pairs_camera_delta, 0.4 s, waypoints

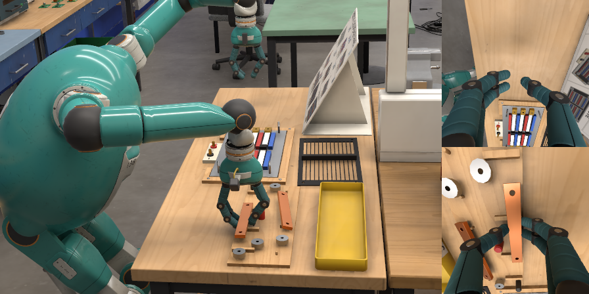R 48 153 1573, 6 92 40, -99 -1 16, 17, tips 0 -18 145, 12 16 147, -12 16 146. L 81 -222 2212, 5 92 39, 99 1 -15, 17, tips 0 17 146, 12 -16 147, -12 -17 147. Base. Camera 779, -6 -92 -39

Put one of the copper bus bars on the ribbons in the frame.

R: position x=-1 y=-49 z=+15 rotation rx=-1.1 ry=-10.1 rz=-4.2 grip=-15 thumb thumb_x=+0 thumb_y=+18 thumb_z=-7 index index_x=+0 index_y=-15 index_z=-5 middle middle_x=+0 middle_y=-13 middle_z=-5 | L: position x=+0 y=+0 z=+0 grip=-1 index index_x=+0 index_y=+0 index_z=+0 middle middle_x=+0 middle_y=+0 middle_z=+0 | base forward=+0 left=+0 turn_left=+0.0
